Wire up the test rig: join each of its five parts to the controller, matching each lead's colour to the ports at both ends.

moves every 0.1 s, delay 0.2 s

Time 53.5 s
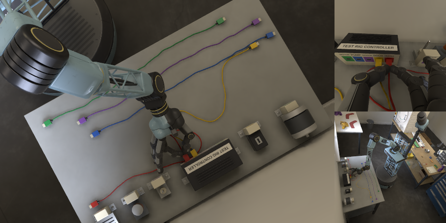C585 R512859249539557427412500453000t500489675i530594677m500507677r470594676e429719299

R500500501
R498499503
R497499503
hold
hold
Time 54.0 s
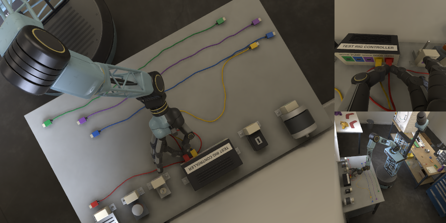C585 R512859249539556427412500453000t500489675i530594677m500507678r470594676e429719299

R499499500t500526485i500503498m500460472r500503499
R500499498t500512493i500515492m500479487r500515493
Rt500495499i500517491m500504498r500521488
R499499500t500489501i500521487m500513501r500521487
R498498503t500488502i500515489m500515502r500516489
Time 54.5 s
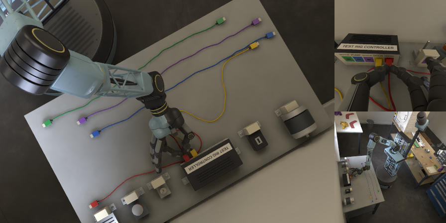C585 R512859249539556427412500453000t500488675i530603672m500507677r470603672e429719299

R496496507i500510492m500510502r500511491
R494492511500499501500t500496501i500505495
R493489514501497501500t500499500i500505496
R497488518501494501500r500504496
R502490522502492501500i500505496
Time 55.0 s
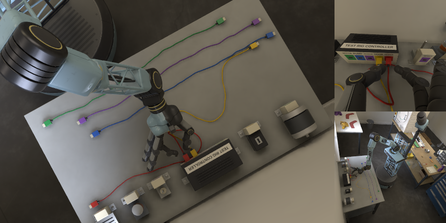C585 R509856252540556427412500452020t500477676i530619662m500520678r470622660e427715300

R512493528503488503500i500505496
R519495531504485504500i500503497
R525497534505483505500i500501499r500504496
R528499537505482505500i500502498
R532499539505481505500
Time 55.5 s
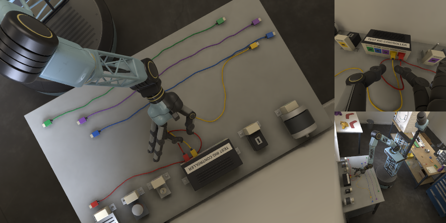C585 R516853266551562440424499435020t500477676i530623659m500520678r470622659e425708304

R533499540504480505500
R535499540503479505500
R536500542502479504500
R537500543501479502500
R537501543500480501500
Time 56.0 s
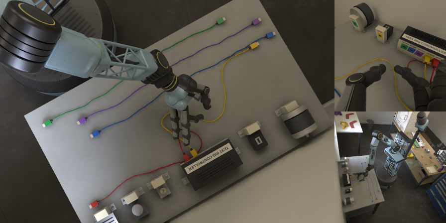C585 R534853287562570463451497413020t500477676i530623659m500520678r470622659e429707309

R537501543500480500500
R538500544500480500500
R537500544500480500500
R538500544499481499500
R538501544499481499500
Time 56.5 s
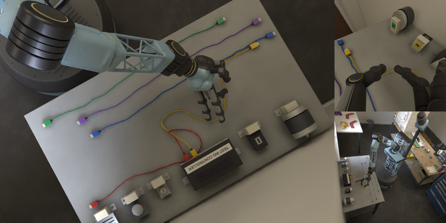C585 R553853310569571486484496401020t500477676i530623659m500520678r470622659e436712310

R538501544500482499500
R538500544500482500500
R538501544500483500500
R538501544500483500500
R536503541500484500500
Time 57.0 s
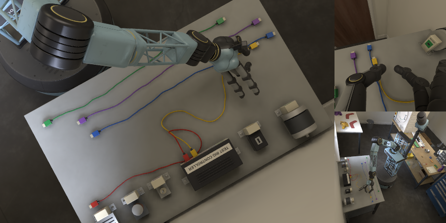C585 R572854333571570507516495401020t500477676i530623658m500520678r470622659e445720312

R531504534500485500500
R524505527499486500500
R514509515499488501500
R507510506500490501500
R502510501500493500500
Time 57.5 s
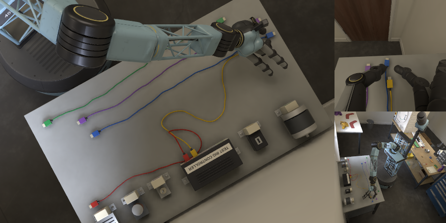C585 R586857349565572524540494409020t500477676i530623658m500520678r470622659e454731314

R500506499500496500500
R500502499500498500500
R500501499
hold
hold
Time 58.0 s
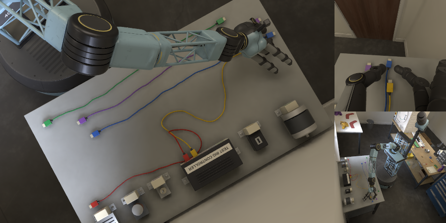C585 R587859349563572529547494412020t500477676i530623658m500520678r470622659e455736312

hold
R500501501
R500502501500501500500
R501504502500503500500
R502505502500504499500
R502509504500505499500
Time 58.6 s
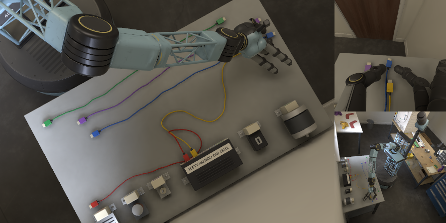C585 R587860349563572528546494412020t500477676i530623658m500520678r470622659e455737312

R501512503500505500500
R501513503
R501511501
R500509500
R500505500
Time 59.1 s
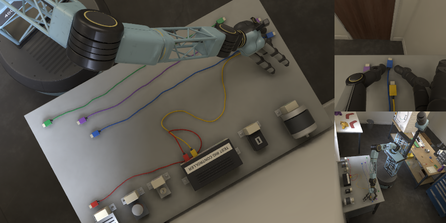C585 R588865351565572524540494409020t500477676i530623658m500520678r470622659e458738314

hold
hold
R500501500t500503500i500502498m500496500r500503497
R500500500t500504500m500495500
Rt500504500m500495500
Rt500504500i500502498m500495500r500503497
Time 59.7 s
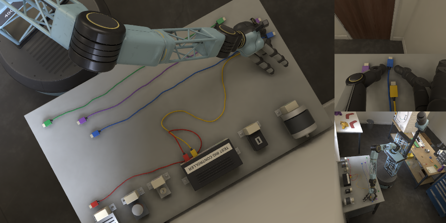C585 R588867351565572524540494409017t500478676i530623659m500519678r470622660e458740314

Rt500504500m500495500
R500501500t500504500m500495500
Rt500504500m500499499
Rt500504498i500502498m500492496r500503497
Ri500501499r500502498
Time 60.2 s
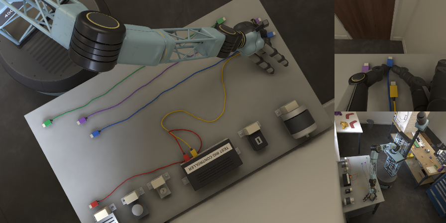C585 R588867351565572524540494409007t500483676i530622660m500513679r470621661e458740314

Rt500504498i500500499m500492497r500501499
Rt500504499i500499500m500493498r500501499
Ri500499501m500493498r500499500
Rt500505498i500499500m500492497r500499501
Rt500506498i500499500m500491496r500499501
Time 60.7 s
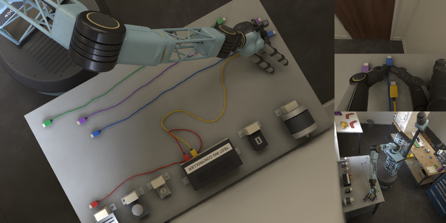C585 R588867350565572524540494409000t500486674i530618663m500508676r470618663e459740314

Rt500507498i500498501m500489496
Rt500507497i500492505m500489495r500499501
Rt500508497m500487494r500498502
Rt500509496i500492505m500486493r500497502
Rt500510496i500493504m500484493r500497502
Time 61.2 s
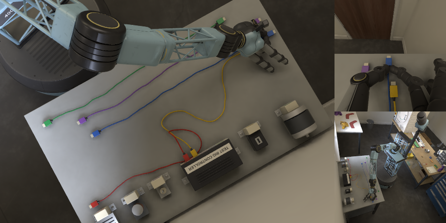C585 R588867350565572524540494409000t500487675i530611667m500507677r470615665e459740314

Ri500494504m500483492
Rt500511495m500482491
Rt500513494i500499500m500481490r500501499
Ri500502499m500480489r500502498
Rt500514494i500503498m500479489r500503498
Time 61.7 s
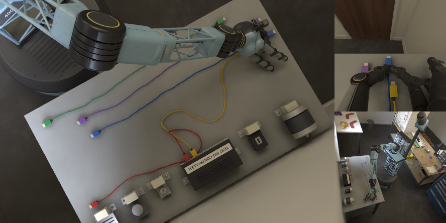C585 R588867350565572524540493409000t500487675i530602672m500506677r470611668e459739315

Rt500515493i500503498m500478488
R500499500i500502499m500477487
R500496500501501500500t500516493m500476487
R500493500501502500500t500517492m500475486
R500489500500503500500t500516493i500496502m500476487r500498501
R499484500500506500500t500513494i500493504m500480490r500496503
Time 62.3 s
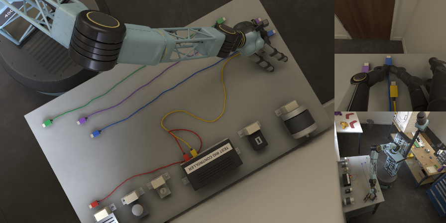C585 R588867351566572524540494408000t500487675i530606670m500506677r470614666e458738315

R498479499500509500500t500515493i500493504m500478488
R493479494501512500500i500493503r500495503
R487482485501514500500t500518492i500495502m500473485r500497502
R477488474501516499500t500521489m500469481
R470490465500518499500t500522489m500468480r500497501
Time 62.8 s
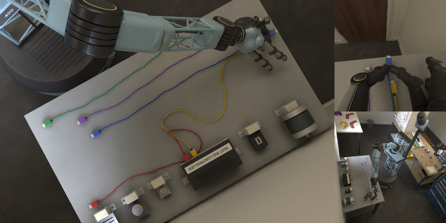C585 R586858349568571515526495404000t500487675i530597675m500506677r470608670e457726322

R464495458500520499500t500521489m500469481r500498501
R464496458501521499500t500523488m500466478r500498501
R464499457501521499500t500524487m500465477r500496502
R465499457501521500500t500525487i500501500m500464477r500497502
R465500459500521500500t500525486m500463475r500497501
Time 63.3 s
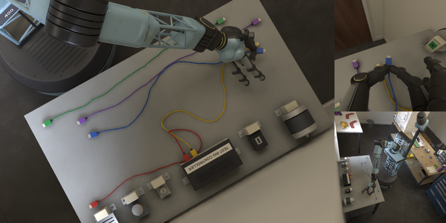C585 R570854330571570493493496400000t500487675i530596675m500506677r470605672e449714322

R466500460500521500500t500526486i500501499m500462475r500498501
R467500460500521500500t500527485m500461473
R468501460501521501500r500497501e498488511
R469502461501521501500t500528484m500460472e500490512
R469502462501521501500t500529484i500499501m500459471r500497501
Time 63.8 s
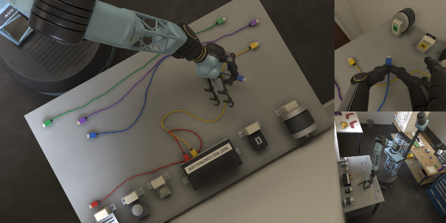C585 R553854309565570469458498409000t500487675i530597675m500506677r470601674e445708324

R469503462501521501500t500529483m500458470r500497501
R470503462501521501500
R472504463501521501500
R473505463501521500500t500530483i500498501m500458469r500499501
R477506465501519500500
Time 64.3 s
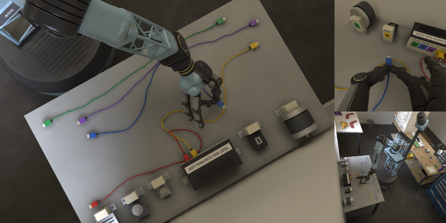C585 R536855289549571450429499430000t500487675i530596675m500506677r470596675e444705326

R482505467500516500500
R492504471500511501500
R499503476500507501500t500528484m500460472r500498500
R504502482t500523488i500498501m500466479r500497501
R504502489t500518492i500496502m500473485r500496501
